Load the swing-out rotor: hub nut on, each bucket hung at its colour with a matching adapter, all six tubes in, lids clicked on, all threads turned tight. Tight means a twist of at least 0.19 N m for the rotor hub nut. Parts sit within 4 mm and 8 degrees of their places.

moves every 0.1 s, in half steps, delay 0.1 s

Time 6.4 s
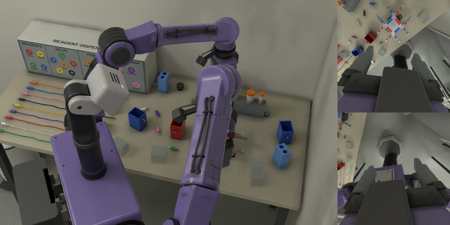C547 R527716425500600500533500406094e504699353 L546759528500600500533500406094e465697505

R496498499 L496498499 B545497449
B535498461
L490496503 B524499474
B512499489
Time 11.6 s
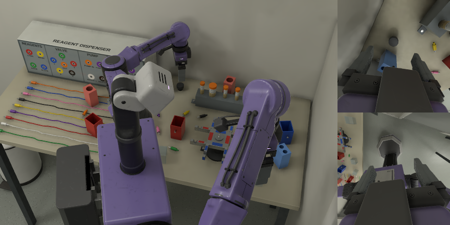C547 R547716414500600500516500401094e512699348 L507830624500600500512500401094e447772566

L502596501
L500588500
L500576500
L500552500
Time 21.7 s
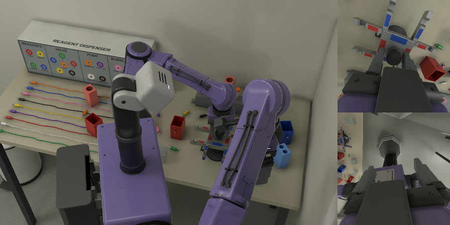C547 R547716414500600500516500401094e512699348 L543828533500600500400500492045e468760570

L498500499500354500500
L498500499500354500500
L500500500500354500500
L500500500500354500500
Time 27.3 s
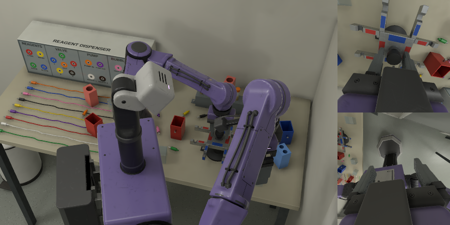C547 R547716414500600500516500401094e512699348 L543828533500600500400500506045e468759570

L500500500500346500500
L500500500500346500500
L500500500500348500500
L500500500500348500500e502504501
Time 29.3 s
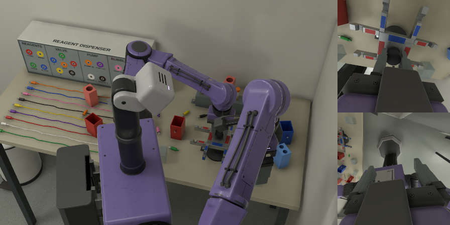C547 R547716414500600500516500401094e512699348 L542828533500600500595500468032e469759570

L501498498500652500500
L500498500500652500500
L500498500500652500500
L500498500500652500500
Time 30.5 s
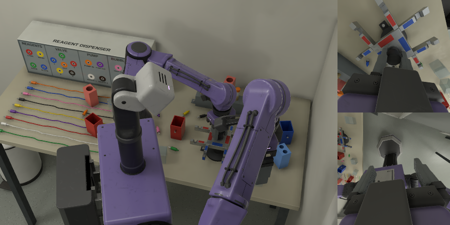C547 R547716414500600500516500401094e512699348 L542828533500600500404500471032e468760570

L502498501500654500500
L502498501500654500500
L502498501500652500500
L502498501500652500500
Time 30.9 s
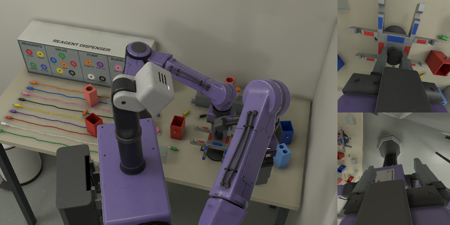C547 R547716414500600500516500401094e512699348 L542828533500600500413500550032e468760570

L502498501501646498500
L502498501501608498500
L503498500501564498500
hold
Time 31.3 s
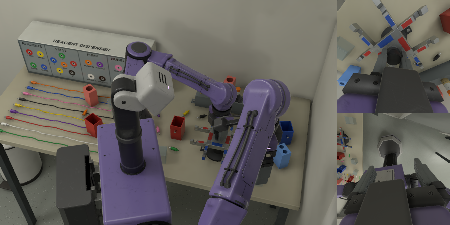C547 R547716414500600500516500401094e512699348 L542828533500600500466500594032e468760570

hold
hold
hold
L503498500500454500513
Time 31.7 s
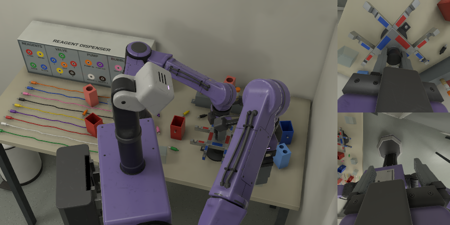C547 R547716414500600500516500401094e512699348 L542828533500600500474500596032e468760570

L503498500500410500500
L502498501500372500500
L498500499500356500500
L497500500500350500500
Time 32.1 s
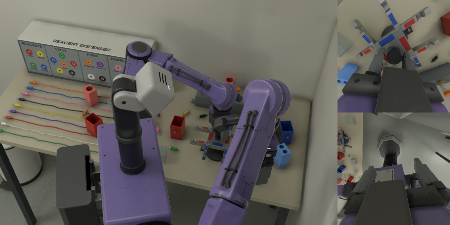C547 R547716414500600500516500401094e512699348 L543828533500600500443500582045e468759570

L498500499500348500500
L500500500500346500500
L500500500500346500500
L500498500500348500500
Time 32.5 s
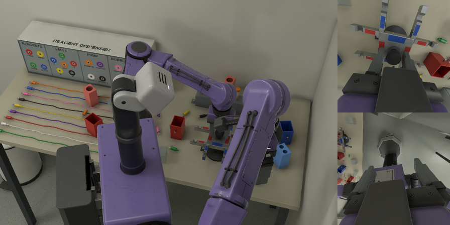C547 R547716414500600500516500401094e512699348 L543828533500600500401500516045e468759570

L500500500500348500500
L500500500500348500500
L500500500500346500500
L500500500500346500500
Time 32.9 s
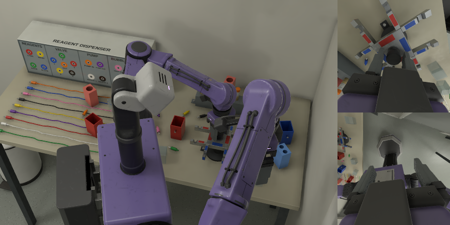C547 R547716414500600500516500401094e512699348 L543828533500600500421500439045e468759570

L500500500500346500500
L500498500500348500500
L500500500500348500500
L500500500500348500500
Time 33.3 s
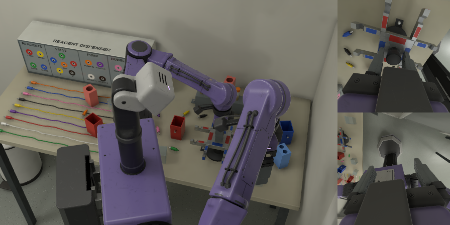C547 R547716414500600500516500401094e512699348 L543828533500600500490500400045e469758570

L500500500500348500500
L498500499500348500500e498506503
L500500500498348499500
L500500500498346499500
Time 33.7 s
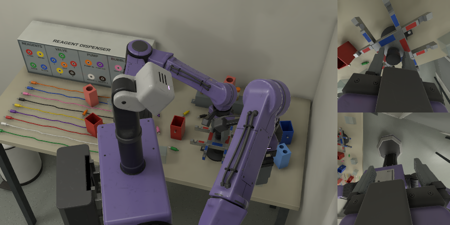C547 R547716414500600500516500401094e511699348 L543828533500600500572500431045e469759570

L500498500500354500500
L500500500500392500500
L500500500500444500478
L501500498500516500500
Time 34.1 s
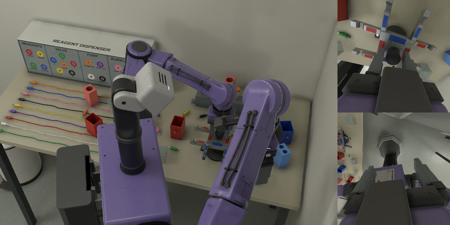C547 R547716414500600500516500401094e511699348 L543828533500600500600500490045e469759570

L500498500500578500500
L501498498500622500500
L501498498500642500500
L501498498500650500500
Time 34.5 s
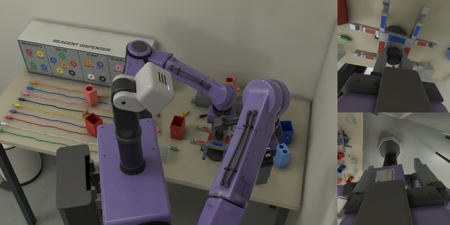C547 R547716414500600500516500401094e511699348 L542828533499600500595500468032e469759570

L501498498500652500500
L501498498500652500500
L500498500500654500500
L500498500500654500500
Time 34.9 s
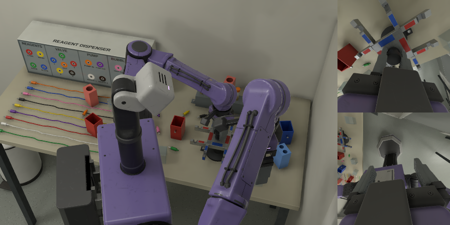C547 R547716414500600500516500401094e511699348 L543828533500600500543500410032e469759570

L500498500500654500500
L500498500500652500500
L500498500500652500500
L500498500500652500500
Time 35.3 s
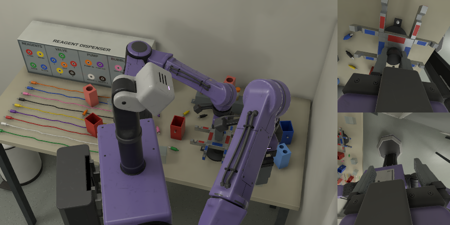C547 R547716414500600500516500401094e511699348 L543828533500600500464500407032e468759570

L500498500500654500500
L500498500500654500500
L502498501500654500500
L502498501500652500500
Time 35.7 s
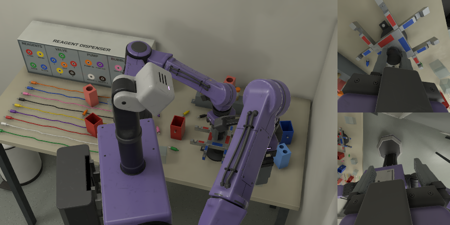C547 R547716414500600500516500401094e511699348 L542828533500600500404500471032e468759570

L502498501500652500500
L502498501500652500500
L502498501500654500500
L502498501500654500500
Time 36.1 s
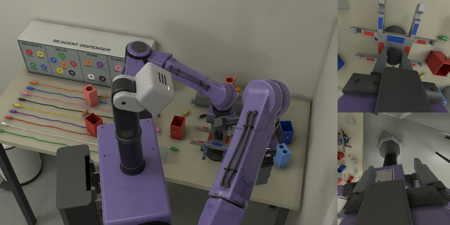C547 R547716414500600500516500401094e511699348 L542828533500600500413500550032e468759570

L502498501500646500500
L502498501501608498500
L503498500501564498500
hold
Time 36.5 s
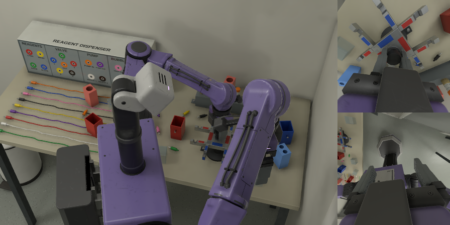C547 R547716414500600500516500401094e511699348 L542828533500600499462501592032e468759570

hold
hold
hold
L503498500500454500513
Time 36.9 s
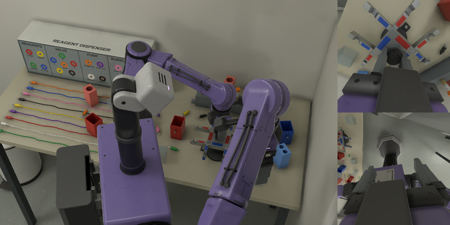C547 R547716414500600500516500401094e511699348 L542828533500600500474500596032e468759570

L503498500500410500500
L502498501500370500500
L500500500500356500500
L497500500500350500500
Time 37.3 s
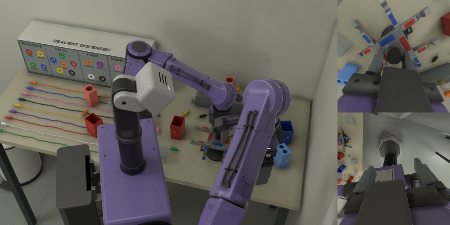C547 R547716414500600500516500401094e511699348 L543828533500600500435500576045e468759570

L498498499500348500500
L498500499500348500500
L500500500500348500500
L500500500500348500500
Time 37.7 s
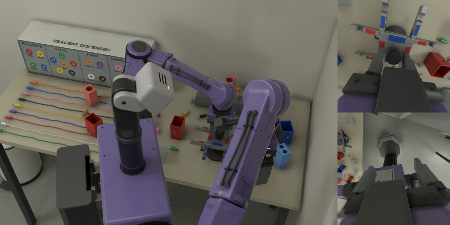C547 R547716414500600500516500401094e511699348 L543828533500600500400500506045e468758570

L500500500500346500500
L500500500500346500500
L500498500500346500500
L500500500500348500500
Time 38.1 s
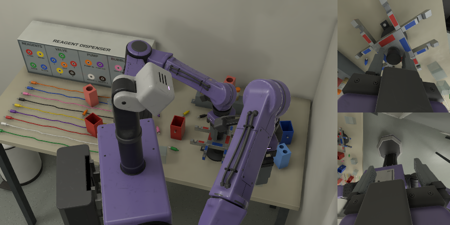C547 R547716414500600500516500401094e511699348 L543828533500600500421500439045e468758569

L500500500500348500500
L500500500500348500500
L500500500500346500500e502502501
L500498500498346499500
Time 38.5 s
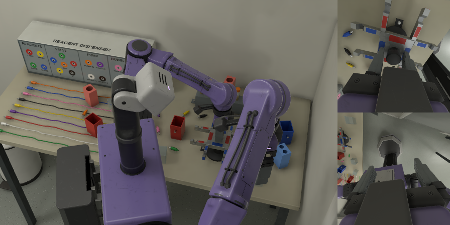C547 R547716414500600500516500401094e511699348 L543828533500600500490500401045e469757569

L500500500498348499500
L498500499498348499500
L500500500500348500500
L500500500500346500500
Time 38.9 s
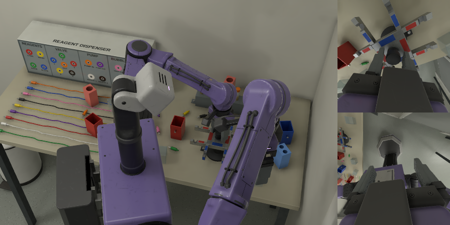C547 R547716414500600500516500401094e511699348 L543828533500600500573500431045e469758569

L500500500500354500500
L500498500500392500500
L498500499500444500479
L498500499500518500500
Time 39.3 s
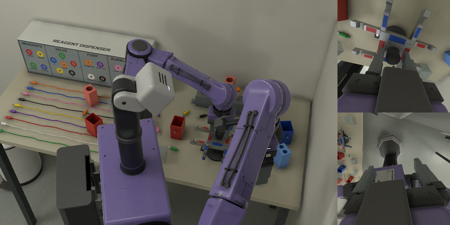C547 R547716414500600500516500401094e511699348 L543828533500600500600500490045e469757569

L500500500500580500500
L501500498500622500500
L501500498500642500500
L501500498500648500500
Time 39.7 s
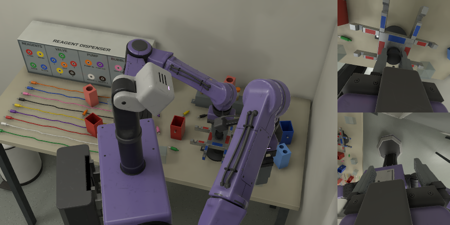C547 R547716414500600500516500401094e511699348 L542828533500600500595500468032e469757569

L501500498500652500500
L501500498500652500500
L500500500500652500500
L500500500500652500500
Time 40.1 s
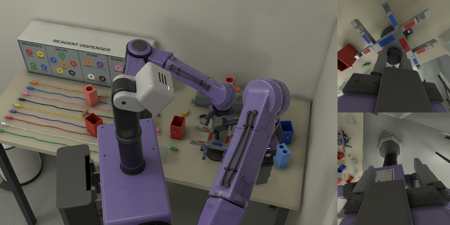C547 R547716414500600500516500401094e511699348 L543828533500600500543500410032e469757569

L500500500500654500500
L500500500500654500500
L500498500500654500500
L500498500502652501500
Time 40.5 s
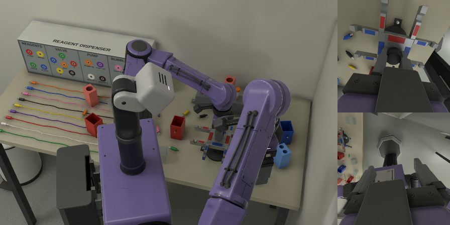C547 R547716414500600500516500401094e511699348 L543828533500600500455500411032e468758569

L500498500502652501500
L500498500500652500500
L502498501500654500500
L502498501500654500500
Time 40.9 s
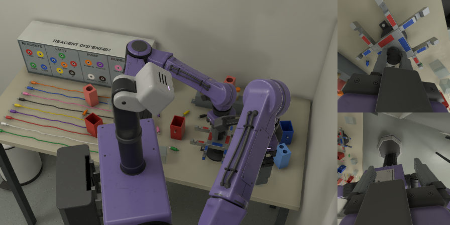C547 R547716414500600500516500401094e511699348 L543828533500600500408500461032e469758569

L502498501500654500500
L502498501500652500500
L502498501500652500500e500508503
L502498501500652500500
